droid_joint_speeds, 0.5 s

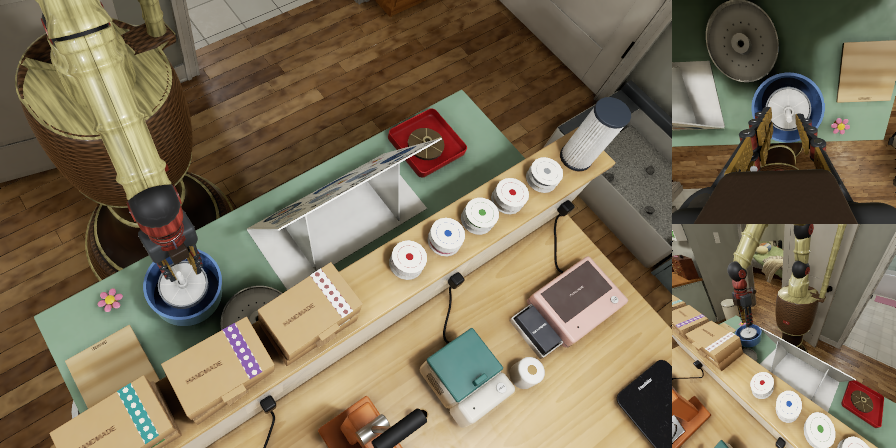R joints 14 8 34 99 0 38 -7, 523 -120 965, 1 0 -100, -12 -99 0, 38. Torso joints 245. Base. Camera 1018 -250 2114, -29 35 -89, 65 75 8

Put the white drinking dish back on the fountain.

[-0.23, 0.36, -0.13, -0.43, -0.01, 0.19, 0.24, 0.57, 0.000, 0.000, 0.000, 0.000]
